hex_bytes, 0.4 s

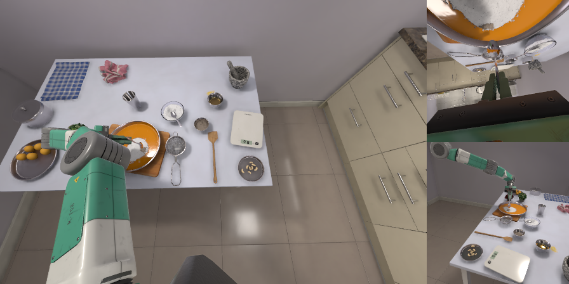R -384 602 241, 80 56 19, -24 1 97, 8. Camera 768, 0 93 36, 100 0 0

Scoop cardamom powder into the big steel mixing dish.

504882A338ADA2E8AEF40
